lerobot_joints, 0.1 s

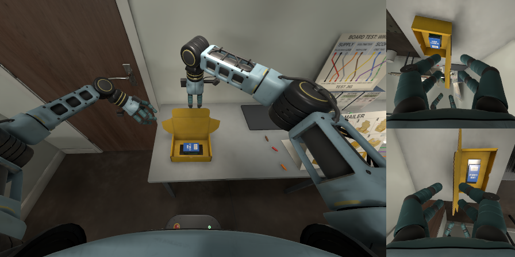R joints 90 6 -81 62 78 -92 -126, 578 -6 1074, 16 0 -99, -99 -1 -16, 29, tips 19 -22 131, 19 22 131, -19 22 131, -19 -22 131. L joints 75 53 -82 77 119 -66 -156, 560 202 996, 7 -64 -77, 99 17 -4, 34, tips 19 25 131, 19 -25 131, -19 -25 131, -19 25 131. Torso joints 762. Base. Head 0 52. Camera 130 2 1455, 61 0 -79, 0 -100 0
{"right_j1.pos": 90.1, "right_j2.pos": 6.3, "right_j3.pos": -81.4, "right_j4.pos": 62.1, "right_j5.pos": 78.3, "right_j6.pos": -92.5, "right_j7.pos": -125.7, "right_grip.pos": 26, "right_thumb_x.pos": 18.5, "right_thumb_y.pos": -22.4, "right_thumb_z.pos": 131.2, "right_index_x.pos": 18.6, "right_index_y.pos": 22.4, "right_index_z.pos": 130.7, "right_middle_x.pos": -18.6, "right_middle_y.pos": 22.5, "right_middle_z.pos": 130.8, "right_ring_x.pos": -18.6, "right_ring_y.pos": -22.5, "right_ring_z.pos": 130.9, "left_j1.pos": 74.5, "left_j2.pos": 52.7, "left_j3.pos": -81.7, "left_j4.pos": 76.6, "left_j5.pos": 119.0, "left_j6.pos": -66.1, "left_j7.pos": -156.0, "left_grip.pos": 31, "left_thumb_x.pos": 18.5, "left_thumb_y.pos": 25.2, "left_thumb_z.pos": 131.0, "left_index_x.pos": 18.6, "left_index_y.pos": -25.1, "left_index_z.pos": 131.1, "left_middle_x.pos": -18.6, "left_middle_y.pos": -25.4, "left_middle_z.pos": 131.4, "left_ring_x.pos": -18.6, "left_ring_y.pos": 25.2, "left_ring_z.pos": 131.3, "t1.pos": 761.7, "forward.pos": 0.0, "left.pos": 0.0, "turn_left.pos": 0.0, "pan.pos": 0.1, "tilt.pos": 51.9}

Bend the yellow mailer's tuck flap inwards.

{"right_j1.pos": 89.7, "right_j2.pos": 6.5, "right_j3.pos": -81.7, "right_j4.pos": 62.5, "right_j5.pos": 78.0, "right_j6.pos": -92.0, "right_j7.pos": -125.5, "right_grip.pos": 25, "right_thumb_x.pos": 18.5, "right_thumb_y.pos": -20.1, "right_thumb_z.pos": 131.2, "right_index_x.pos": 18.6, "right_index_y.pos": 20.7, "right_index_z.pos": 130.8, "right_middle_x.pos": -18.6, "right_middle_y.pos": 20.7, "right_middle_z.pos": 130.8, "right_ring_x.pos": -18.6, "right_ring_y.pos": -20.2, "right_ring_z.pos": 130.9, "left_j1.pos": 74.5, "left_j2.pos": 52.8, "left_j3.pos": -81.7, "left_j4.pos": 76.7, "left_j5.pos": 119.0, "left_j6.pos": -66.1, "left_j7.pos": -156.0, "left_grip.pos": 30, "left_thumb_x.pos": 18.5, "left_thumb_y.pos": 25.0, "left_thumb_z.pos": 131.2, "left_index_x.pos": 18.6, "left_index_y.pos": -25.0, "left_index_z.pos": 131.2, "left_middle_x.pos": -18.6, "left_middle_y.pos": -25.8, "left_middle_z.pos": 131.5, "left_ring_x.pos": -18.6, "left_ring_y.pos": 25.5, "left_ring_z.pos": 131.5, "t1.pos": 761.7, "forward.pos": 0.1, "left.pos": 0.0, "turn_left.pos": 0.0, "pan.pos": 0.2, "tilt.pos": 51.9}
